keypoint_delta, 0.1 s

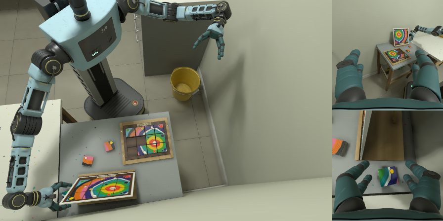R -410 1109 -13, 60 80 7, 11 0 -99, 75, tips 19 -46 131, 19 45 131, -19 45 131, -19 -45 131. L 253 809 637, -36 23 -90, -93 -9 35, 112, tips 19 66 131, 19 -66 131, -19 -66 131, -19 66 131. Base. Camera 1939, 6 93 37, 100 -6 0

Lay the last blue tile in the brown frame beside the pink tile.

R504513500504502473496501520t500512500i500488500m500489500r500512500 L500500500500500500500500500 B500500500
